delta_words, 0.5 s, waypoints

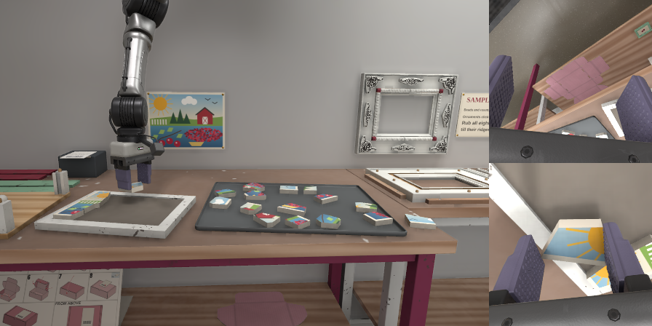R -275 226 801, 0 100 0, -47 0 -88, 55. L -257 16 270, 0 100 0, -70 0 71, 94. Base. Camera 292, 0 21 98, 100 -1 0

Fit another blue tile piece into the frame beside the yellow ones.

R left 37 down 4 away 13 cw 34 close 2 L right 0 B500500500
